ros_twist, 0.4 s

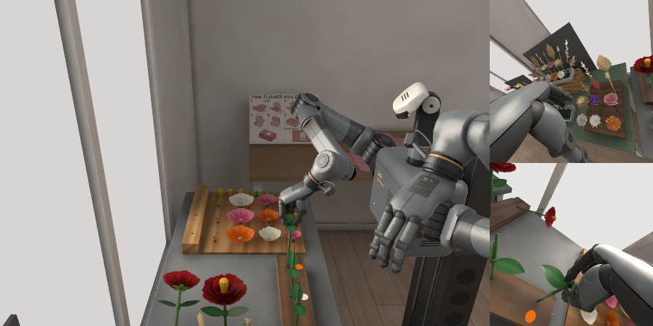R 419 15 218, 0 0 -100, 99 -15 0, 1, tips 17 33 123, 24 58 125, 6 44 67, -13 42 59. L 300 478 472, 0 0 -100, -82 -58 -1, 96, tips 17 13 122, 29 -106 123, 6 -107 125, -18 -107 121. Base. Camera 594 1067 910, -3 -91 -42, -100 4 -1

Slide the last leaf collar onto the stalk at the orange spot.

right_twist: {linear: {x: 0.033, y: 0.007, z: -0.002}, angular: {x: 0.00, y: 0.00, z: 0.00}}
right_gripper: {position: 0.000}
right_thumb: {thumb_x: 0.001, thumb_y: 0.010, thumb_z: -0.004}
right_index: {index_x: 0.000, index_y: -0.004, index_z: -0.003}
right_middle: {middle_x: 0.000, middle_y: -0.001, middle_z: -0.004}
right_ring: {ring_x: 0.000, ring_y: 0.003, ring_z: -0.003}
left_twist: {linear: {x: 0.000, y: 0.000, z: 0.000}, angular: {x: 0.00, y: 0.00, z: 0.00}}
left_gripper: {position: 0.096}
left_thumb: {thumb_x: 0.000, thumb_y: 0.000, thumb_z: 0.000}
left_index: {index_x: 0.000, index_y: 0.000, index_z: 0.000}
left_middle: {middle_x: 0.000, middle_y: 0.000, middle_z: 0.000}
left_ring: {ring_x: 0.000, ring_y: 0.000, ring_z: 0.000}
cmd_vel: {linear: {x: 0.000, y: 0.000}, angular: {z: 0.000}}
